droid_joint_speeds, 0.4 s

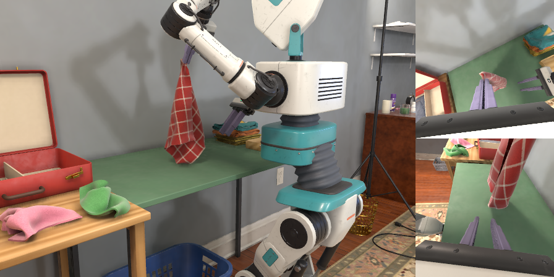R joints 95 48 -98 126 -92 42 3, 400 -6 131, 17 64 -75, 97 -25 0, 34. L joints 141 36 -94 97 -71 95 40, 467 153 431, 50 -3 -87, -31 -94 -15, 2. Torso joints 314. Base. Camera -621 1139 421, 69 -70 -20, -71 -70 0

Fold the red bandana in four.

[-0.10, -0.30, -0.02, 0.00, -0.64, 0.03, 0.81, 0.73, 0.00, 0.00, 0.00, 0.00, 0.00, 0.00, 0.00, 1.00, 0.000, 0.000, 0.000, 0.000]
